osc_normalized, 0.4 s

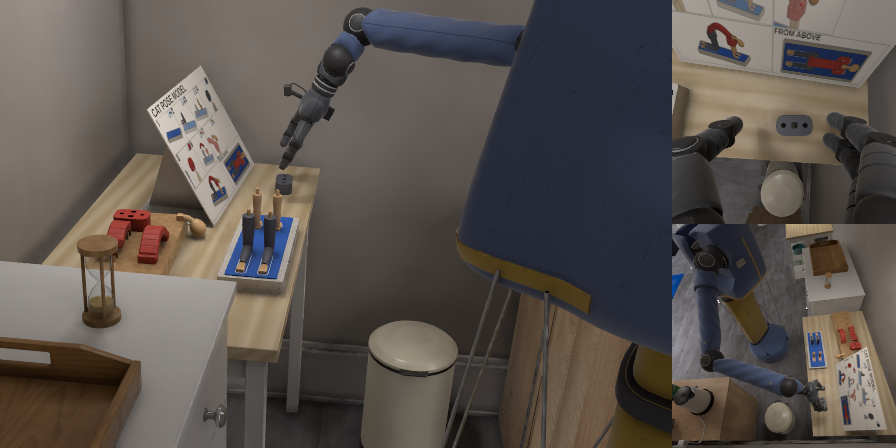R 934 -491 113, 37 22 -91, 53 -84 1, 110, tips 0 -67 177, 15 66 178, -15 66 178. Base. Camera -241 1052 801, 50 -76 -41, -82 -57 6

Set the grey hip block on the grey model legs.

[0.056, -0.080, -0.072, -0.022, 0.076, 0.071, -0.44, 0.000, 0.000, 0.000, 0.000, 0.000, 0.000, 0.000, 0.000, 0.000, 0.000, 0.000, 0.000]
